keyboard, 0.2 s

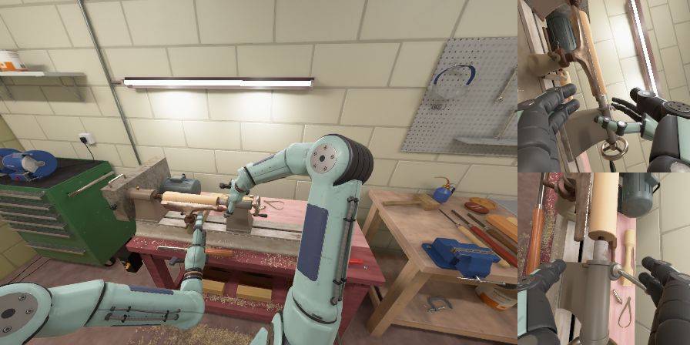R -145 543 692, -40 78 48, 11 -48 87, 130, tips 0 -77 177, 15 75 178, -15 75 178. L -248 558 526, -15 -15 98, 19 -98 -12, 90, tips 0 57 177, 15 -56 178, -15 -55 178. Camera 794, 0 49 87, 100 0 0

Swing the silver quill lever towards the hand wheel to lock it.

R> d13 s8 L> d1
